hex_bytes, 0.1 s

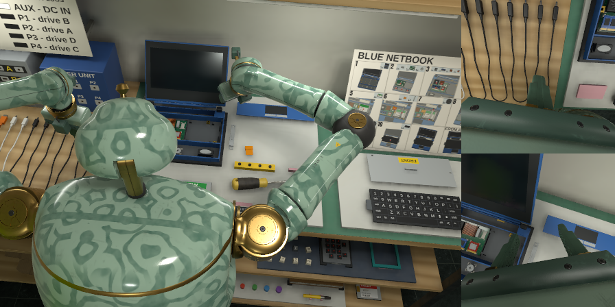R 39 863 866, -11 83 54, 90 -14 41, 70. L -385 875 701, 2 100 9, 97 0 -25, 0. Base. Camera 1842, 3 80 60, 100 -3 0

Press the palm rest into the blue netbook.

79C8A384A89475168A5C77FA7EA7FC800800800FFF800800800
